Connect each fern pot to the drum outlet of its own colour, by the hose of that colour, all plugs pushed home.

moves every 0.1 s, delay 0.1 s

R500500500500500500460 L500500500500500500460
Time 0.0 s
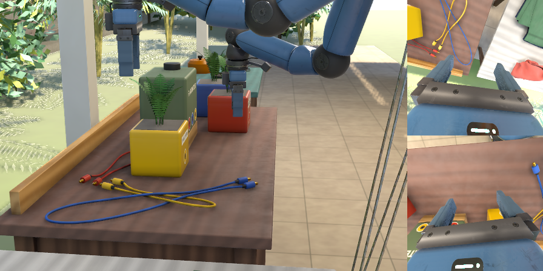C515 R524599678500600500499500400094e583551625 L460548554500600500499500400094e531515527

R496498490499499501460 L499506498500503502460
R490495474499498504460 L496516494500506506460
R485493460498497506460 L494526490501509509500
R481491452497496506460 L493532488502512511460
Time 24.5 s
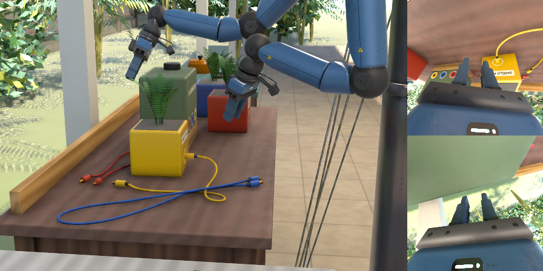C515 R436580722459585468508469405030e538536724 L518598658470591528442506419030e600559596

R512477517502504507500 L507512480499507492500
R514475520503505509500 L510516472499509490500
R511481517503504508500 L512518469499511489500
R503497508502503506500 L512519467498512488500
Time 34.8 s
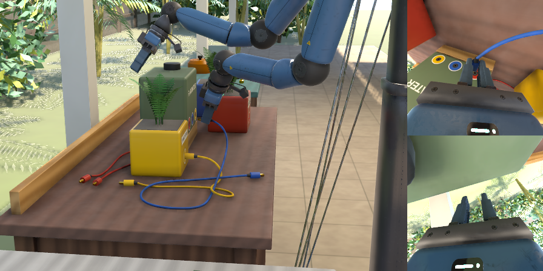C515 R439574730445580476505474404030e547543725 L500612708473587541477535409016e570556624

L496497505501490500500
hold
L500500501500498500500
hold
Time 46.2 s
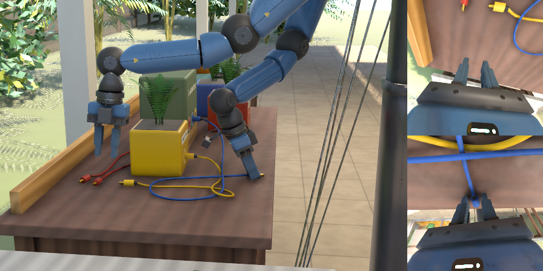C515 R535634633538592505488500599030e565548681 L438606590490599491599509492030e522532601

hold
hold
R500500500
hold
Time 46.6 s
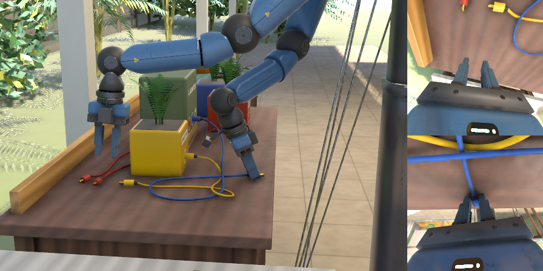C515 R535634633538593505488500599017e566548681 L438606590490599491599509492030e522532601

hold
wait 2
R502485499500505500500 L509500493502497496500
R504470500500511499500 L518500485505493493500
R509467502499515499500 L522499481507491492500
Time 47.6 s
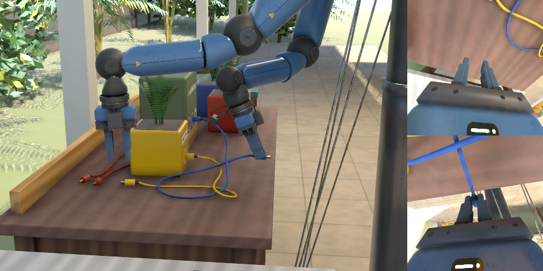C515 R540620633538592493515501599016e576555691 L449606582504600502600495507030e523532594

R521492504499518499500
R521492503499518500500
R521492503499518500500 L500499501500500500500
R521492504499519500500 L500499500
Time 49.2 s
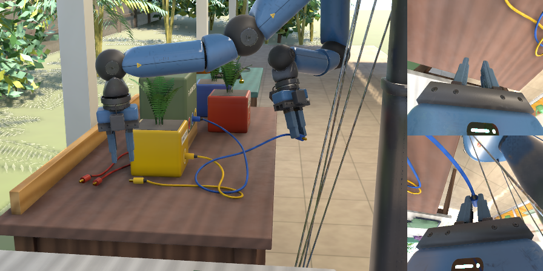C515 R566608638519591464583504555016e606560721 L450606580507600504599493510030e524532593

hold
B501499498
B503497492
B505493483
B508489474
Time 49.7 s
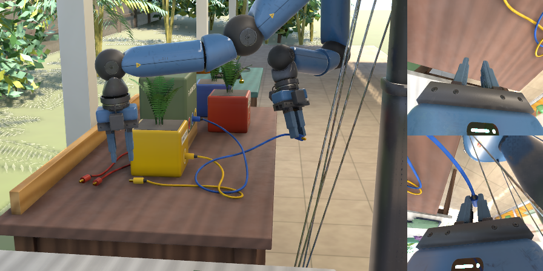C515 R565608639519591464584504555016e606560721 L449606582507600504599493509030e522532594

B512485466
B515482458
B517479450
B518476444
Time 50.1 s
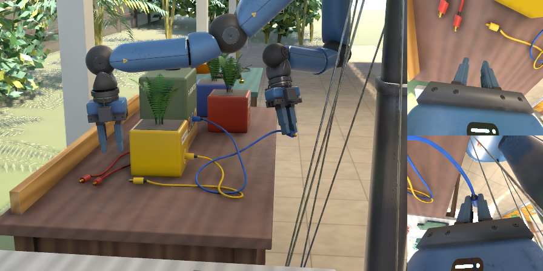C515 R560608651515591462589504546016e608560728 L439606606507600503600493499030e513532610

B520474438
B521471432
B523469427
B524467424
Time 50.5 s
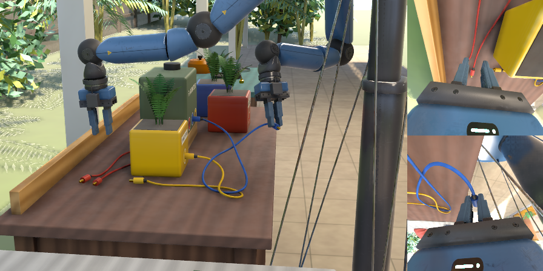C515 R552608673508591460596504529016e615560740 L425606652508600502598493480030e499532642

B525466421
B525466420
B525466420
B525466420
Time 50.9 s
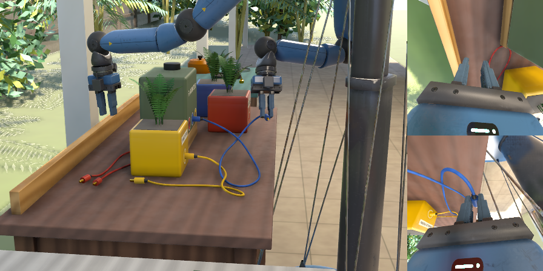C515 R549608704498591459600504505016e626560754 L420606714508600500590493457030e490532686

B525466421
B524467423
B523468426
B522470430
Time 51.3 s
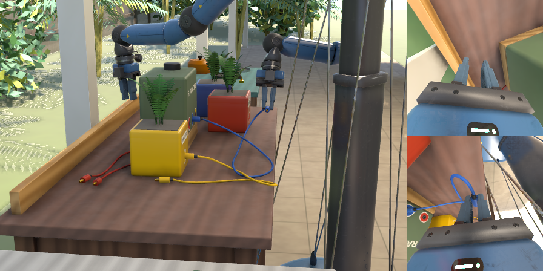C515 R554608734489591461598504481016e641560764 L431606775508600498577493437030e492532732

B521473435
B519476442
B517478448
B515481455
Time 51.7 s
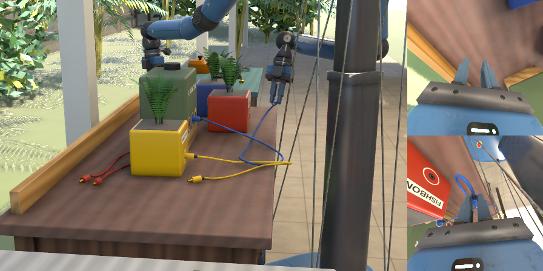C515 R564608758481591464592504462016e654560770 L452606823507600496563493423030e502532768

B512485463
B510489471
B507492480
B504495489
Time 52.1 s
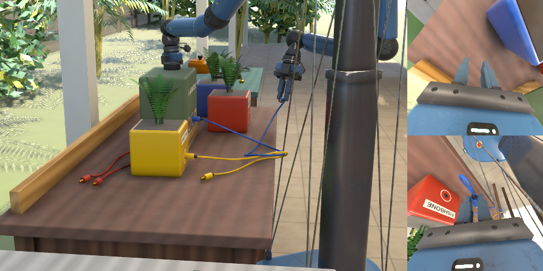C515 R571608771476591466587504451016e663560772 L468606848506600495553493416030e511532788

hold
hold
hold
hold
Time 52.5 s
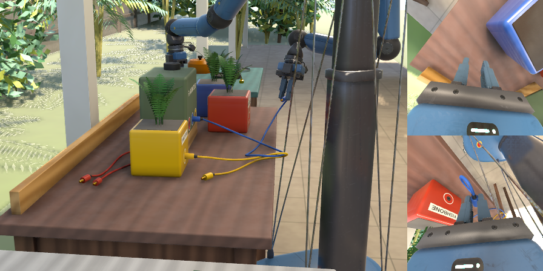C515 R573608773476591467586504449016e664560772 L470606852506600495552493415030e513532791

hold
R495499511500506500500 L505500492500496496500
R488499522499512500500 L508501482500492493500
R483498529499515500500 L511508478500491491500
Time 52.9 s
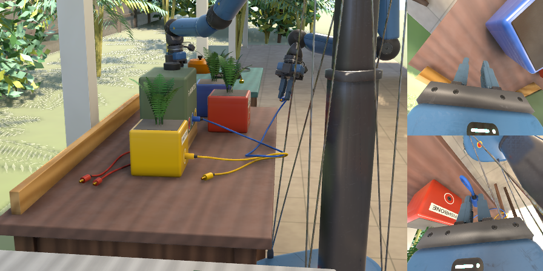C515 R572608774475591468584504446016e663560772 L471606851509600496554492416030e513533790

R480498532500517500500 L512514481500492492500
R479498534500519500500 L512517489500495495500
R480498535500519500500 L510517496500498497500
R481498536500519500500 L506510500
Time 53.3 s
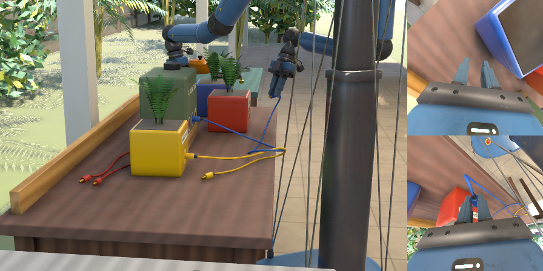C515 R563607788467591473568503427016e656560774 L476611843520598498561486422030e515539784

R481498536500519500500 L502503500
R481498535500518500500
R480498534500518500500
R480498534500519500500
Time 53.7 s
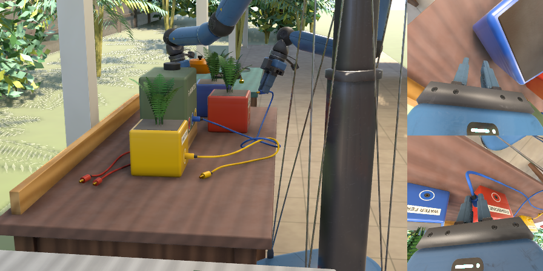C515 R555607804461591483545502411016e648560778 L478614843521598498562485423030e515539784

R481498535500519501500
R482498535499519501500
R482498535499518500500
R482498534500517500500
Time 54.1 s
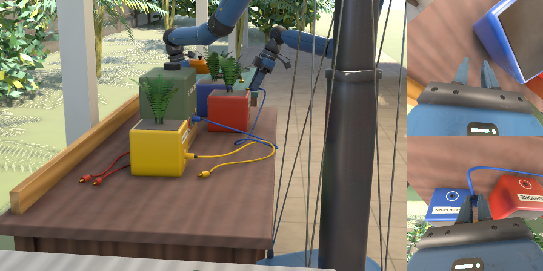C515 R546606819457590493517501402016e640559783 L477614843521598498562485423030e515539784

R484498531500516501500
R488498523500513501500
R492498516500509500500
R496499508
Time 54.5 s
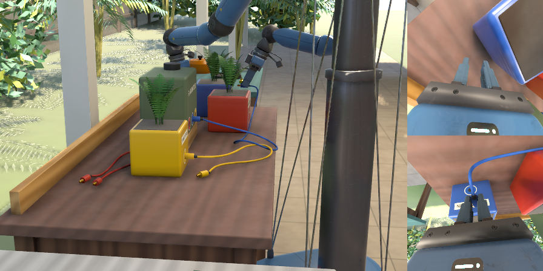C515 R539605832456590503494500400016e632557788 L477614843521598498562485423030e515539784

R499499502501501500500
hold
hold
hold
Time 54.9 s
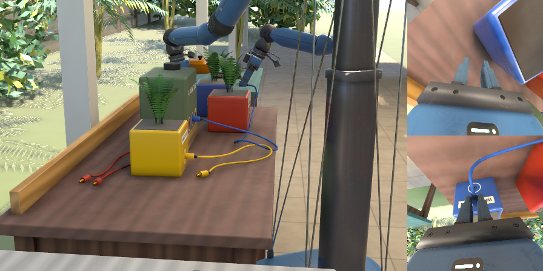C515 R538605834457590505490501401016e631556789 L477614843521598498562485423030e515539784

R500500500
hold
R501500501 L500500501
R501500501
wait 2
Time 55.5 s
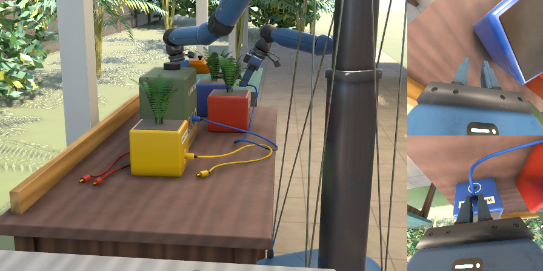C515 R538605834456590505490501400016e631556789 L477614843521598498562485423030e515538784

hold
R501513500 L503500500500499500500
R501526501 L506500500
R501532502499499500500 L507500499
R500532502 L506500499500499500500
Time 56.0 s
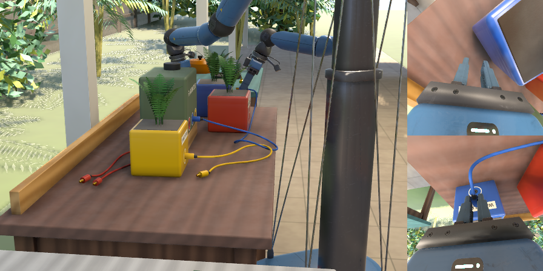C515 R538611835457590505490500400016e631557789 L479614843521598498562485423030e515539784

R499530502 L506500500
R496526502500499499500 L507500500
R493515501 L506500499
R491505500 L504499499
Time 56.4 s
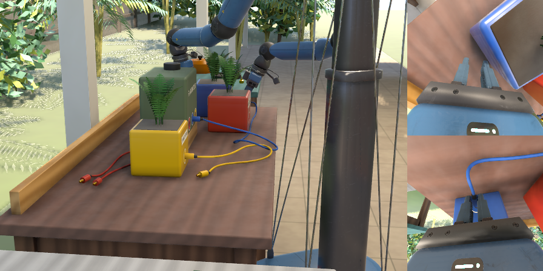C515 R537624836457590503492499400016e628555791 L481614843521598498563485424030e518541782

R491501501 L504499499
R491500501 L505500499
R491498501500500501500 L506501499
R491497501501501502500 L507502499500500499500
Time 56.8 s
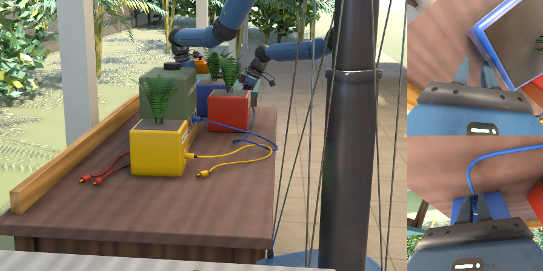C515 R534626836458591503492499400016e624554793 L483614843521598498563485424030e519542781

R488496502501501503500 L509504499
R486495503501500504500 L510505498499500497500
R485494503 L512506497
R482493504501500506500 L513507497499500496500
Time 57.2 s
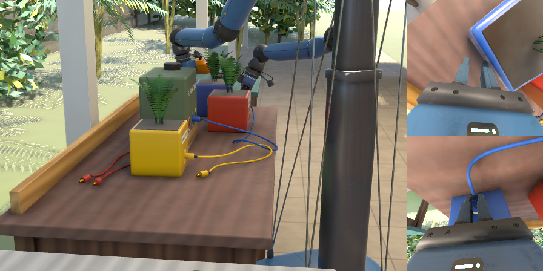C515 R532626836458590503492500400016e623553794 L484614843520598499563486424028e520543781

R479492504501500507500 L515508497
R477491505 L516509497498500495500
R477491505502500507500 L517510497
L517510497499500495500
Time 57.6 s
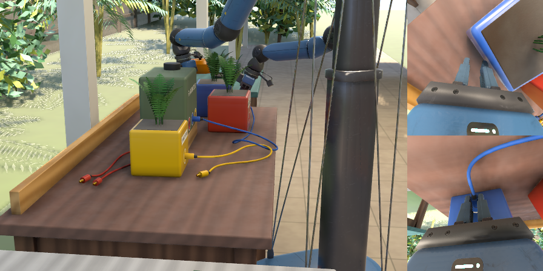C515 R531626836458591503492499400016e622552794 L484614842520598498563486424027e519543781

hold
hold
R479491505494500508500 L516510496
R477491505488499509500 L515510496
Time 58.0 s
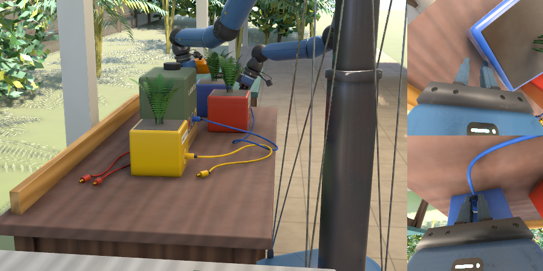C515 R531626836458591502491498400016e622552794 L484614842520598498563486423027e519543781

R476490505487499510500 L516510496
R475489505492500509500 L517511496498501494500
R473489506503501508500 L519511496
R472489506514502508500 L520512495
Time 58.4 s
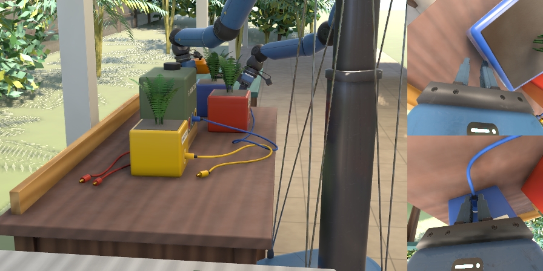C515 R530626836457589487492482402016e618549800 L483614843520598498562486423027e519542781

R473489505519502508500
R474488505518501508500
R474488505509500509500
R474488505501499510500
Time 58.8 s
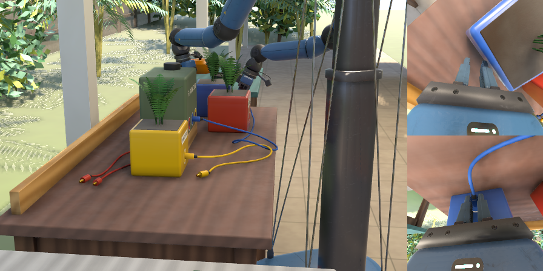C515 R530626836458591506491503400016e621552794 L483614843520598498562486423026e519542781

R499500501500500500500 L499501501500500500500
hold
hold
hold
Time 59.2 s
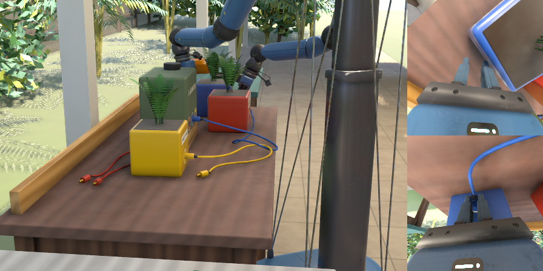C515 R530626836459591505492502400016e621552794 L483615843519598498562486423030e519542781

hold
R500501500 L500499500
R501501500
L495499500
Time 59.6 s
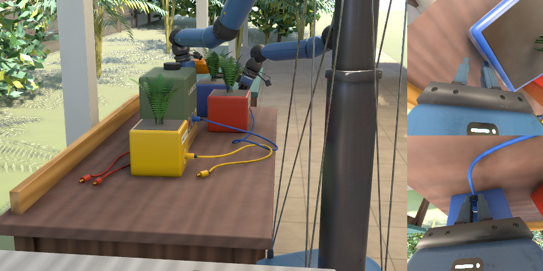C515 R530626836458591506491502400016e621552794 L483615843519598498562486423030e519542781

R502501500 L490499500
R502501500500500499500 L491499501
hold
hold
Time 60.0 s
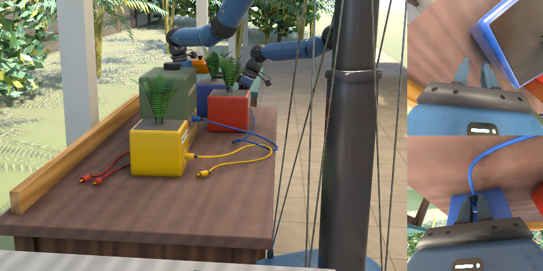C515 R530626836458591506491502400016e621552794 L480614843520598498562486423030e517541783

hold
R502501500500500499514
hold
hold
hold
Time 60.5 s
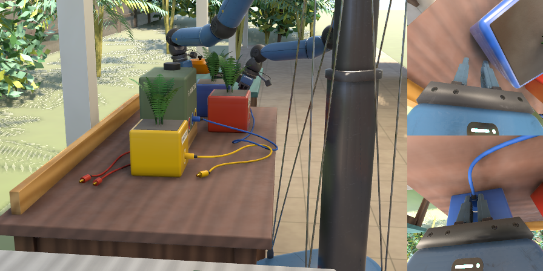C515 R530626836459591506491502400016e621552794 L480614843520598498562486423030e517541783

hold
hold
hold
hold
